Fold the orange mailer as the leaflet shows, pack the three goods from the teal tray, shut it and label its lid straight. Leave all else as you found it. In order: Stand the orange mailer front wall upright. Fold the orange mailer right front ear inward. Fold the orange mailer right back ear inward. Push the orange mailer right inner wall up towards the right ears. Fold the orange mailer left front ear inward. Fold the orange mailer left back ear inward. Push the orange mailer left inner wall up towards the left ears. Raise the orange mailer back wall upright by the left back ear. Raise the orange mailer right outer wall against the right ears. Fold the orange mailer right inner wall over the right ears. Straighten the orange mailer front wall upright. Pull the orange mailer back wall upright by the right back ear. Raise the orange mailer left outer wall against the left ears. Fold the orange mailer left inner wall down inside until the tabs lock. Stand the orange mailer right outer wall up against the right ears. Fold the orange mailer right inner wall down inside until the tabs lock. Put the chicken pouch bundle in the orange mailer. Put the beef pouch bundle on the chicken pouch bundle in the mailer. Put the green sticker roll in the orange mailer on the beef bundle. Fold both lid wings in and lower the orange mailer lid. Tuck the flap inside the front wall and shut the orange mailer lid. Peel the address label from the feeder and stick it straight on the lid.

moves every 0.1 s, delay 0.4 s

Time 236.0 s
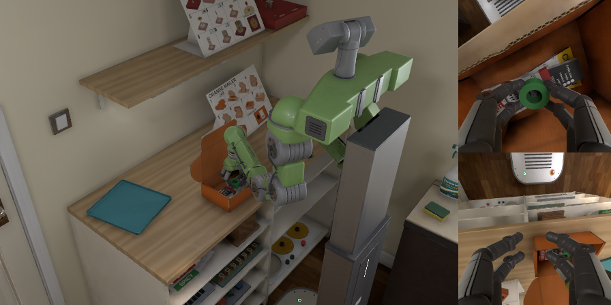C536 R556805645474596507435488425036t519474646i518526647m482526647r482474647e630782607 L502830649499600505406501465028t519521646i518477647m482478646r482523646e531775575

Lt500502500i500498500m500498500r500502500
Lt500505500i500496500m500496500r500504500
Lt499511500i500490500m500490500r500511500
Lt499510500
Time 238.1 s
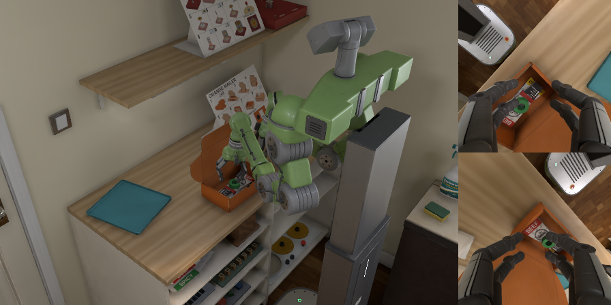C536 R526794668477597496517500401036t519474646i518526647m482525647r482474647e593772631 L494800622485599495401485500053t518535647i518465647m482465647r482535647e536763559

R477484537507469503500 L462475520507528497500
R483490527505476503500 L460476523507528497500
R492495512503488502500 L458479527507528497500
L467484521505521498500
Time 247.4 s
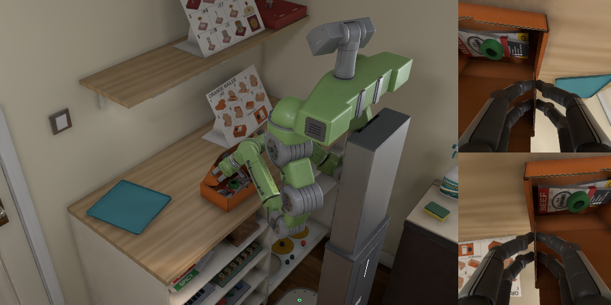C536 R522804668454577544430499428000t519495646i518507646m482507646r482495645e616790617 L486804626450577539439501421000t518507646i518494646m482493645r482506645e548783536

R505512496507500508500 L505510497507500508500
hold
L500499501501500501500
Re501489498
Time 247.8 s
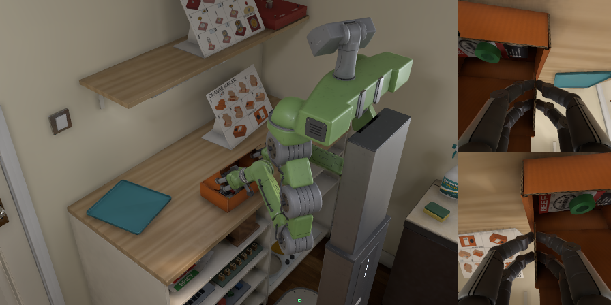C536 R526809665441559555430498428000t519495646i518507646m482507646r482495645e636786614 L489810623437560550439503421000t518507646i518494646m482493645r482506645e552783519

Re500489498
Re500489498 L500499500501500500500
Re500489498
hold
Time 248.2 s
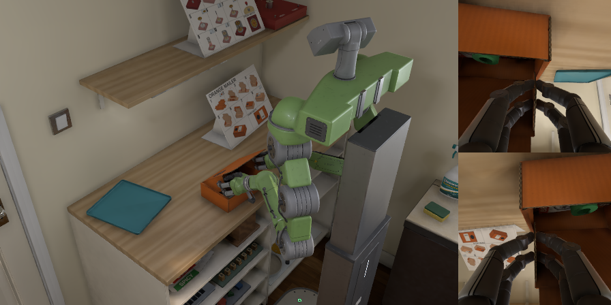C536 R527812664437551559431497428000t519495646i518507646m482507646r482495646e642785615 L490813622433552554438503421000t518507646i518494646m482494645r482506645e551782514

hold
Lt500486493i500520490m500518491r500482491
Lt500501500i500501500m500501500r500499500
Li500499500m500499500r500501500
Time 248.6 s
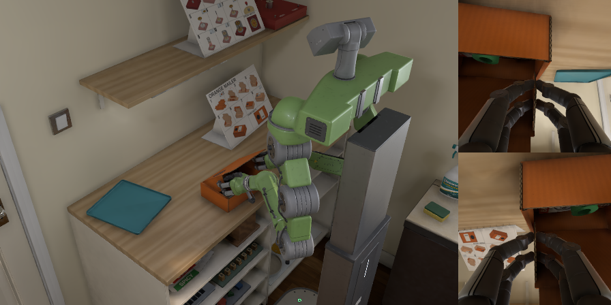C536 R527812664437551559431497428000t519495646i518507646m482507646r482495646e642785615 L490812622434552554438503421000t518507646i518494646m482493646r482506646e551782514

Lt500501500i500499500m500499500r500501500
Lt500501499i500498499m500499499r500501499
Lt500501499i500498499m500498499r500502499
Lt500508500i500490500m500491500r500509500
Lt500514500i500485501m500486501r500516500
L500500500t500520499i500481501m500482501r500518501
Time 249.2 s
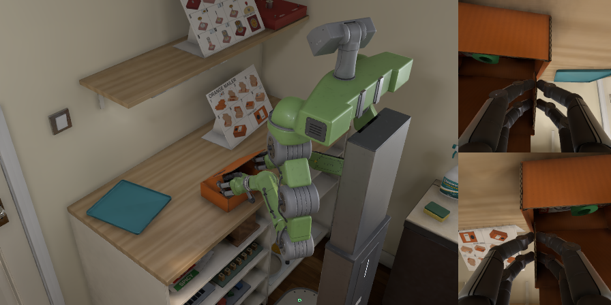C536 R527812664437551559431497428000t519495646i518507646m482507646r482495646e642785615 L490812622433551554438503421002t518510647i518492647m482491646r482509646e551782514

Lt500518499i500481500m500481500r500518500
Lt500516500i500481500m500481500r500518500
Lt500514500i500481499m500481500r500518500
Lt500515500i500481499m500481500r500519500
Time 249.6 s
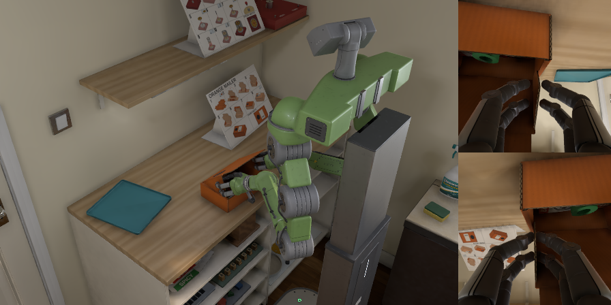C536 R527812664437551559431497428000t519495646i518507646m482507646r482495645e642785615 L490812622433551554438503421030t518525647i518479647m482479647r482523646e551782514

Lt500517500i500481500m500481500r500519500
Lt500518500i500481500m500481500r500519500
Lt500518500i500482500m500481500r500518500
Lt500513501i500484500m500484500r500516500
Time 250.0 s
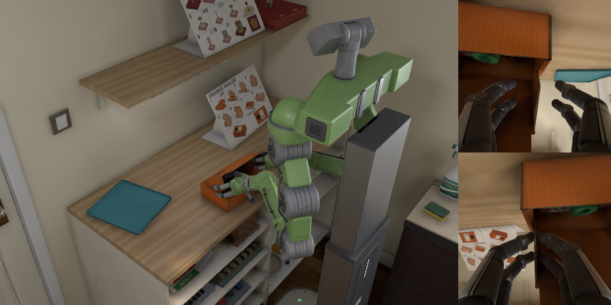C536 R527812664437551559431497428000t519495646i518507646m482507646r482495645e642785615 L490812622433551554438503421073t518545646i518456647m482456647r482544647e551782514

Lt500508500
Lt500506500
Li500499500
Lt500501500
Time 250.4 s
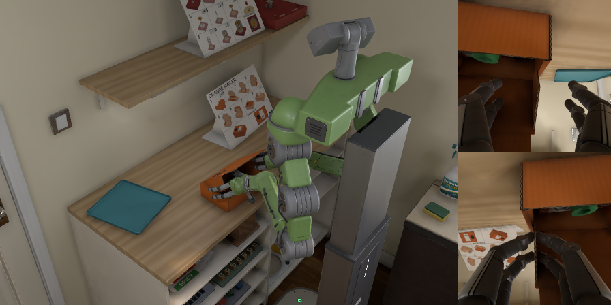C536 R527812664437551559431497428000t519495646i518507646m482507646r482495645e642785615 L490812622433551554438503421119t518568647i518433647m482431647r482568647e551782514

hold
hold
hold
L500500499
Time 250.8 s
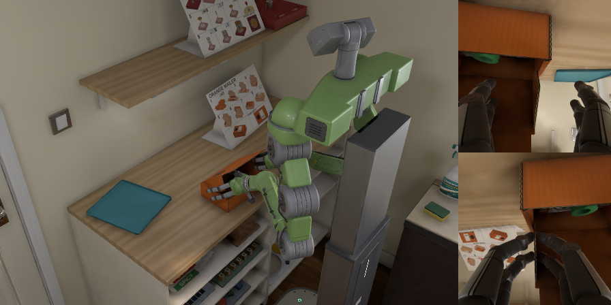C536 R527812664437551559431497428000t519495646i518507646m482507646r482495645e642785615 L490812622433551554438503421126t518572647i518428647m482428647r482572647e551782514

L499500499499499500500
L499499498
L500499499
L502498498
L504497497500500501500
L508493493
Rt499524484i500464474r500530480 L514489488500499500500
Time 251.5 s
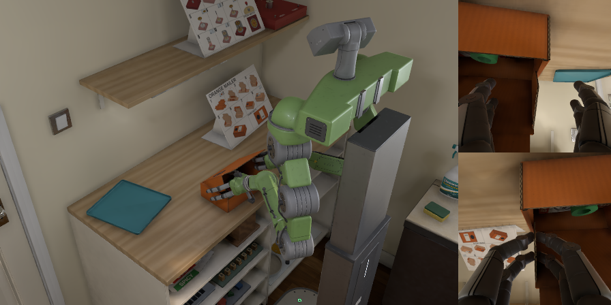C536 R527812664437551559431497428000t519495646i518507646m482507646r482495645e642785615 L490812621433552553439503421126t518572647i518428647m482428647r482572647e551782514

L517486484
L516486484
L509489483499497501500
L499494482496492503500
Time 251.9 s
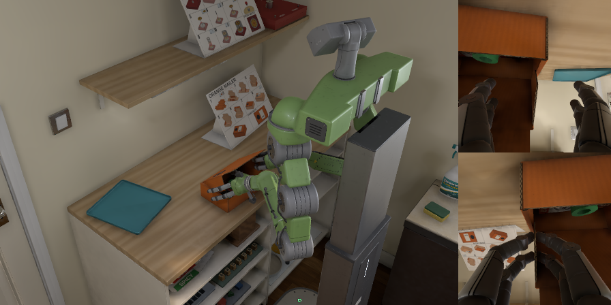C536 R527812664437551559431497428000t519495646i518507646m482507646r482495645e642785615 L492810619433551553439502421126t518572647i518428647m482428647r482572647e550781510

L487497477493490505500
L476497470489490507500
L466494474486497507500
L459489488484508505500
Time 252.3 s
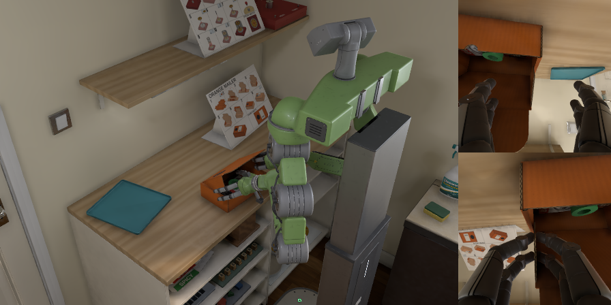C536 R527812664437551559431497428000t518495645i518507646m482507646r482495645e642785615 L497805612430552550442501419126t518572647i518428647m482428647r482572647e545778504

L454485501485517504500
L455481508486520504500
L459479511487519504500
L467480514488519501500
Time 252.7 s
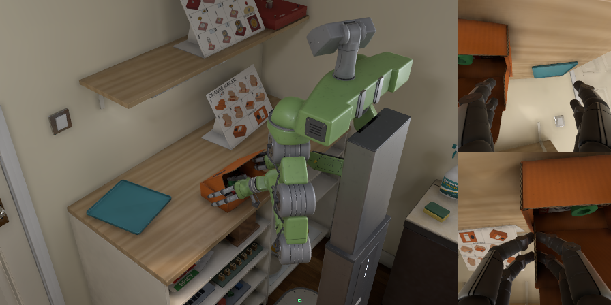C536 R527812664437551559431497428000t518495645i518507646m482507646r482495645e642785615 L489804602423552536450485415126t518572647i518428647m482428647r482572647e551777504

L475482516488519499500
L483482520488519498500
L490482523487519496500
L497483528487519495500
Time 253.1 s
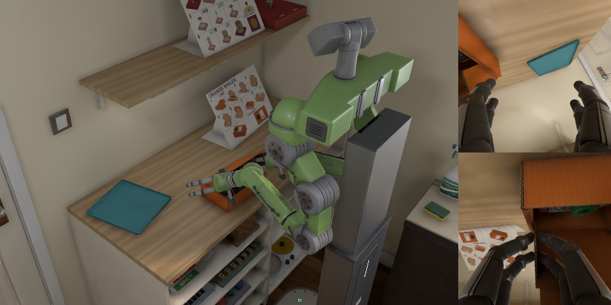C536 R527812664437551559431497428000t518495645i518507646m482507646r482495645e642785615 L469796604432558544430465438126t518572647i518428647m482428647r482572647e563780526

L503485532487519495500
L508488533487519495500
L511489531486518496500
L514491527486517498500
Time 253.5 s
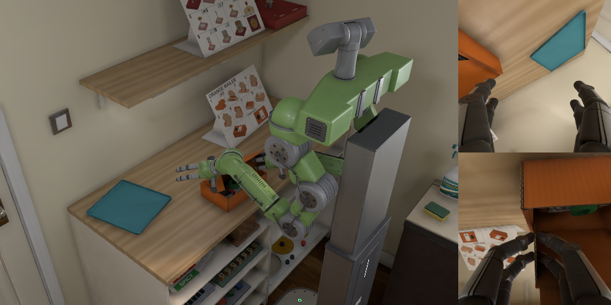C536 R527812664437551559431497428000t518495645i518507646m482507646r482495645e642785615 L463789613448569550415460466126t518572647i518428647m482428647r482572647e548779541

L517492526486517498500
L521493525486518499500
L524494524486518499500
L528495522485517500500
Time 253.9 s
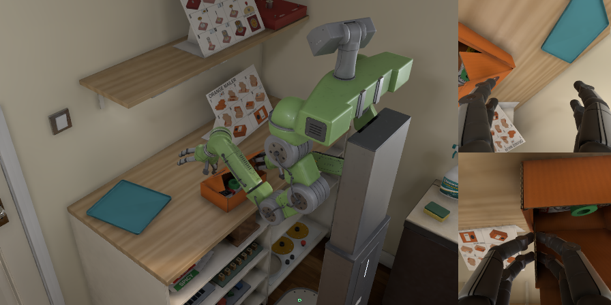C536 R527812664437551559431497428000t518495645i518507646m482507646r482495645e642785615 L467785626465581547408462497126t518572647i518428647m482428647r482572647e535774553

L532495521485517500500
L537496520485518500500
Rt501524485r500530481 L540497519486518499500
L542497518486517499500
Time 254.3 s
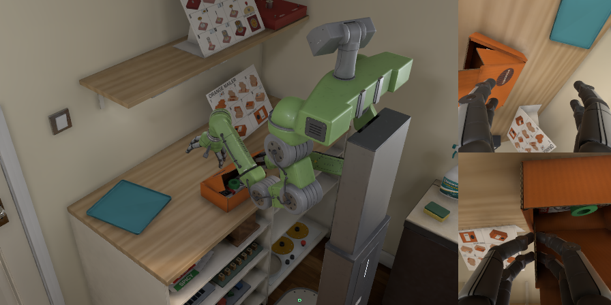C536 R527812664437551559431497428000t518495645i518507646m482507646r482495645e642785615 L476783637478591536410466528126t518572647i518428647m482428647r482572647e530765563

L542498517486516500500
L528499510491510500500
hold
L501500499
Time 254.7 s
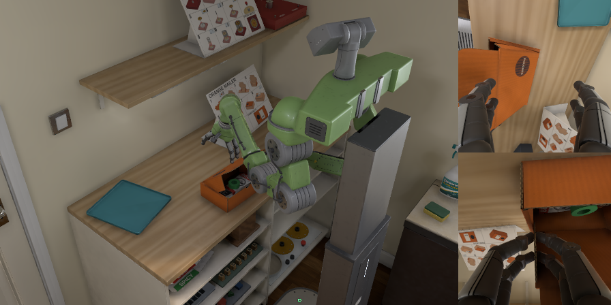C536 R527812664437551559431497428000t519495645i518507646m482507646r482495645e642785615 L492782645485597520421476556126t518572647i518428647m482428647r482572647e531756572

hold
hold
hold
L499500500
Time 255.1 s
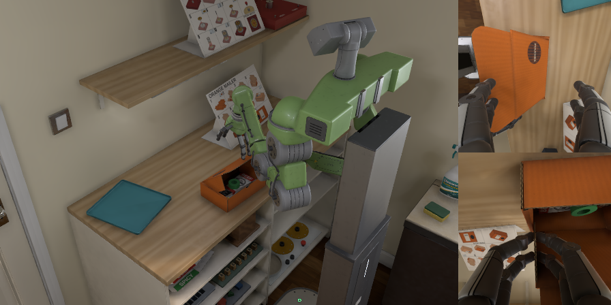C536 R527812664437551559431497428000t519495645i518507646m482507646r482495645e642785615 L501781649487599511428483568126t518572647i518428647m482428647r482572647e532752576

hold
hold
hold
Rt500513493i500480489m500481490r500516492 L502504495
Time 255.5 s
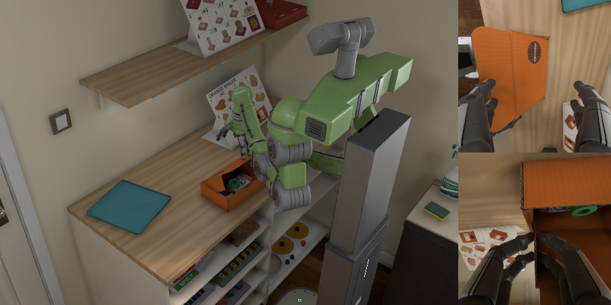C536 R527812664437551559431497428000t519495645i518507646m482507646r482495645e642785615 L501781649487598512428483567126t518572647i518428647m482428647r482572647e532752576

Rt500501500i500499500m500499500r500501500 L503507492500499500500
Rt500499500i500501500m500501500r500499500 L503507493
Rt500499500i500501500m500501500r500499500 L502503496
Rt500499499i500501499m500501499r500499499
Rt500498499i500502499m500502499r500498499 Lm500500499
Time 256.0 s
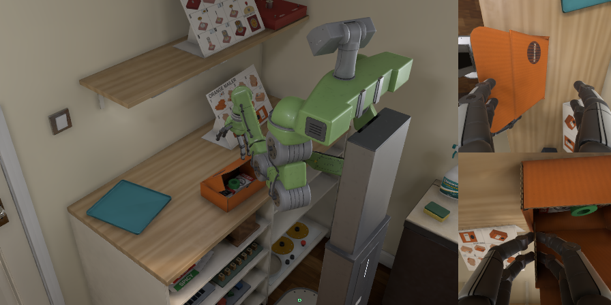C536 R527812664437551559431497428000t519494645i518507646m482508646r482494646e642785615 L501782648487599512428483567126t518572647i518428647m482428647r482572647e533753574

Rt500491500i500508500m500509500r500490500
R500499500t500483500i500514501m500514500r500483501 L500500499
Rt500479500i500518501m500517500r500481501
R501500500t500482500i500519500m500518500r500481500
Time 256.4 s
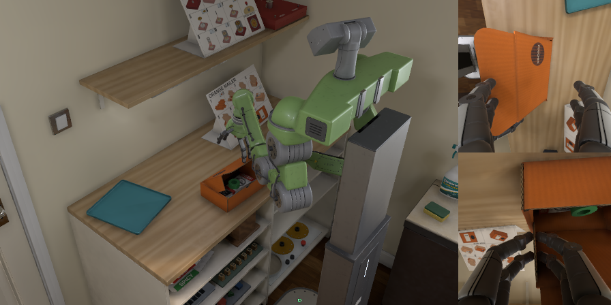C536 R527812664437551559431497428002t519491646i518509646m482510646r482492646e642785615 L502784647487599511428483567126t518572647i518428647m482428647r482572647e533754573

R502500499t500484500i500519500m500518500r500482500 Li500500499
R503499499500501499500t500488501i500516500m500516500r500485500
R504497497
R506495495r500495500 Li500499500
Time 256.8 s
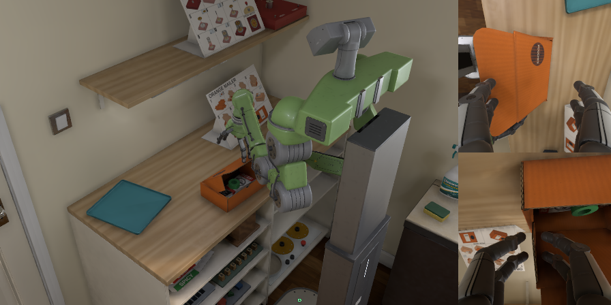C536 R527812664437551559431497428030t519475646i518521647m482522646r482478646e642785615 L502784647487599511428483567126t518572647i518428647m482428646r482572647e533754573

R511491489
R516486485
R518485483501501500500
R518487487501502500500
